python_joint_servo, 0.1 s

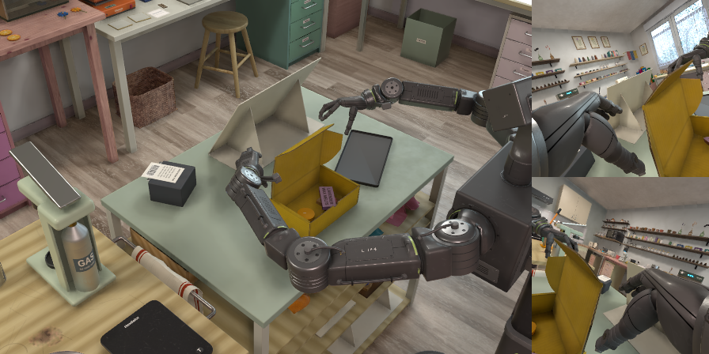R joints 78 49 -77 80 127 -32 -24, 648 -140 1012, 13 61 -78, 75 45 48, 78, tips 13 -7 104, 17 82 106, 4 86 105, -10 86 102, -23 85 87. L joints 77 50 -75 74 133 -37 -33, 657 182 1013, 14 -61 -78, -75 45 -48, 78, tips 13 7 104, 18 -81 107, 4 -86 105, -10 -86 102, -24 -85 87. Torso joints 675. Base. Camera -224 1139 2027, 52 -58 -62, -74 -68 1
right.servo_j([1.362, 0.849, -1.350, 1.395, 2.221, -0.554, -0.422])
right.gripper.move(0.078)
right.move_thumb(0.013, -0.007, 0.104)
right.move_index(0.017, 0.082, 0.106)
right.move_middle(0.004, 0.086, 0.105)
right.move_ring(-0.010, 0.086, 0.102)
right.move_little(-0.023, 0.085, 0.087)
left.servo_j([1.347, 0.873, -1.311, 1.293, 2.329, -0.650, -0.569])
left.gripper.move(0.078)
left.move_thumb(0.013, 0.007, 0.104)
left.move_index(0.018, -0.081, 0.107)
left.move_middle(0.004, -0.086, 0.105)
left.move_ring(-0.010, -0.086, 0.102)
left.move_little(-0.024, -0.085, 0.087)
torso.move(0.675)
base.move(0.000, 0.000, 0.000)

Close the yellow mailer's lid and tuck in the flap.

right.servo_j([1.309, 0.771, -1.265, 1.340, 2.230, -0.526, -0.608])
right.move_index(0.017, 0.085, 0.105)
right.move_little(-0.023, 0.085, 0.088)
left.servo_j([1.325, 0.772, -1.251, 1.190, 2.381, -0.683, -0.797])
left.gripper.move(0.077)
left.move_thumb(0.012, 0.007, 0.105)
left.move_index(0.018, -0.085, 0.105)
left.move_little(-0.024, -0.086, 0.087)
